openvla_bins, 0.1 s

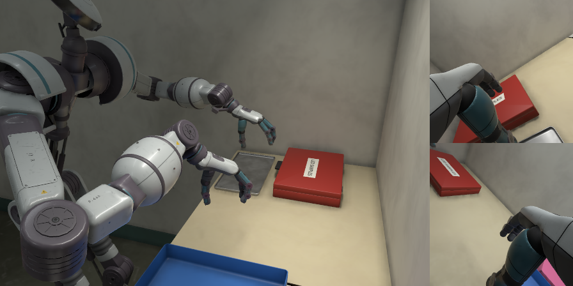R 32 168 1146, 8 92 39, 99 -12 7, 90, tips 21 2 153, 30 113 155, 6 113 155. L 177 -3 1551, 25 92 29, -91 13 39, 100, tips 21 3 154, 30 -118 155, 6 -118 155. Base. Camera 802, 0 -92 -38

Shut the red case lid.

done
